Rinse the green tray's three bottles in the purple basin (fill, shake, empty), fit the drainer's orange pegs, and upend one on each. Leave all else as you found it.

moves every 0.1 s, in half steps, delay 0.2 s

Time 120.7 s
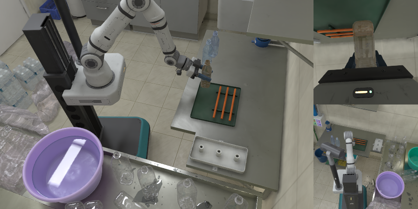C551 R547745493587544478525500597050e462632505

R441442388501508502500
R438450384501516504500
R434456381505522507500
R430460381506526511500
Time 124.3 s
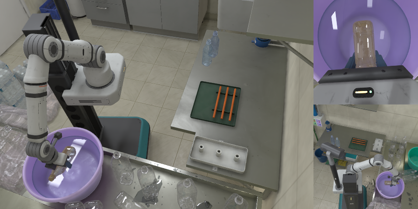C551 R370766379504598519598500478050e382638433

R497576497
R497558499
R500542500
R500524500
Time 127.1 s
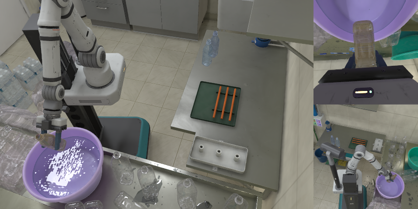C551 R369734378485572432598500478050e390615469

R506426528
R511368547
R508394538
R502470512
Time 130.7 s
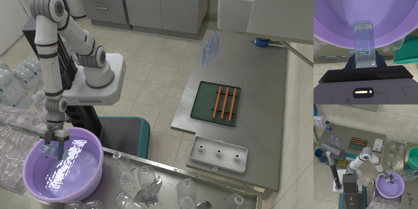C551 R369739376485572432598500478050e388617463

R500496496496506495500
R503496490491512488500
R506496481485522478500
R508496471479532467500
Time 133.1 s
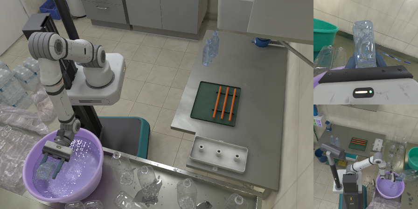C551 R370730352478505403409463519050e387637434

R500498500
hold
hold
hold
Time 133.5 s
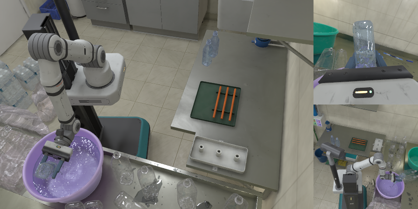C551 R370730352478504403408466519050e387637433

hold
hold
hold
hold
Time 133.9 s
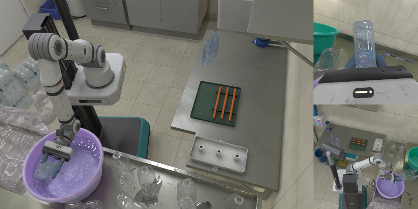C551 R370730352478504403408466519050e387637433

hold
hold
hold
hold
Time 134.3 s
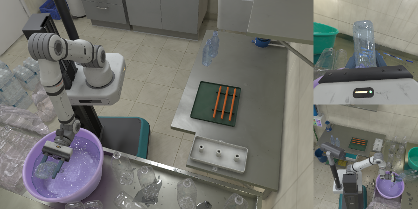C551 R370730352478504403408466519050e387637433

hold
hold
hold
hold
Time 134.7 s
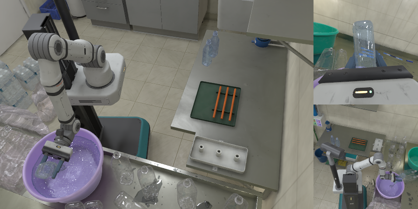C551 R370730352478504403408466519050e387637433

hold
hold
hold
hold
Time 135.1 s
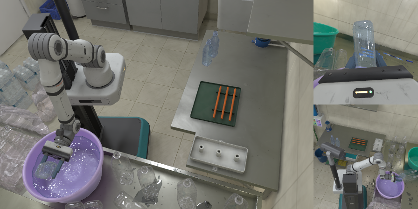C551 R370730352478504403408466519050e387637433

hold
hold
R502500499503500507500
R504500499509500518500
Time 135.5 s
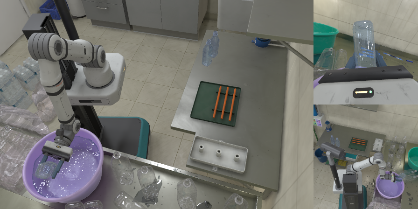C551 R370730352478504403408466519050e387637433

R506500498516498532500
R508500499524496549500
R511500500533494565500
R513498500537490576500
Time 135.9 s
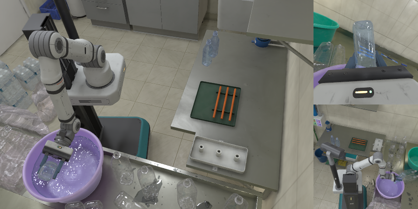C551 R371730352478508403416448515050e388636435

R516498503539486582500
R518498504541482583500
R522496509541476581500
R531488514538472580500
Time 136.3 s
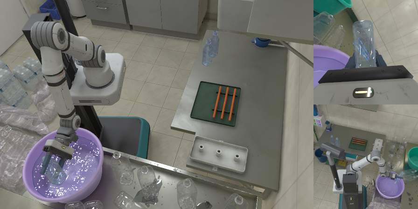C551 R375730352478524406464408485050e391629442

R552464525528468571500
R576440533516462560500
R601430537503460544500
R617434533494458530500
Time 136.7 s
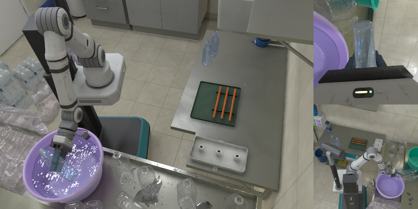C551 R386723357485533407519409464050e396620455

R628440529491456522500
R633446530489456521500
R636452533487454522500
R637458534486452525500
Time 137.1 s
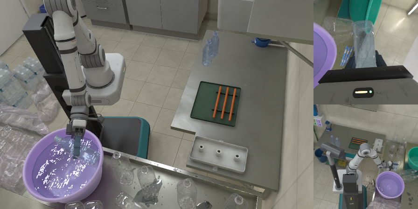C551 R408711363505528404544413476050e400615466

R638462538486452525500
R638464545484452525500
R638468549481450524500
R635470554479450525500
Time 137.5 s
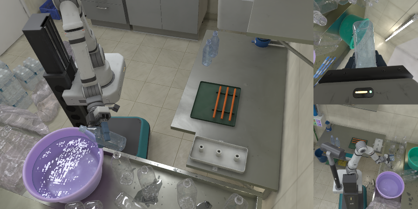C551 R440702372536522409564424507050e405612477

R633474559477450524500
R631476566477448524500
R629480571474448522500
R626482579472450521500
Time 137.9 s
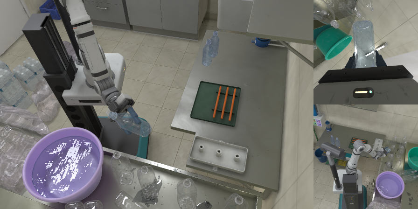C551 R465697383559517421569438538050e407611480

R621486585471450519500
R617490591473448519500
R611494597472448517500
R607496603470450516500
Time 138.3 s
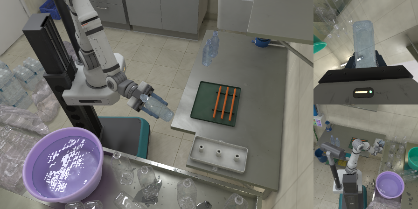C551 R494693403584515447554462575050e412611482

R601500610469450514500
R594506614470450511500
R587512619472450510500
R580514624473450508500
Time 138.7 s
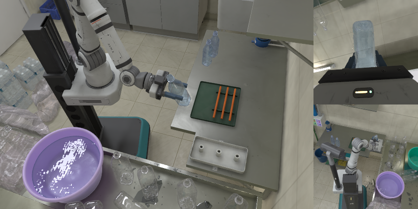C551 R513692422595516472530484594050e415612483

R572518629475450507500
R564522632477452507500
R556526633478454504500
R548534634480454503500
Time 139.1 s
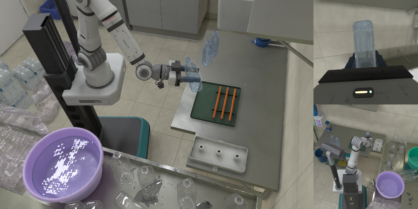C551 R530696452598520507492507599050e424614484

R541540634482454504500
R535544634484456504500
R529548634491460505500
R524554632498466507500
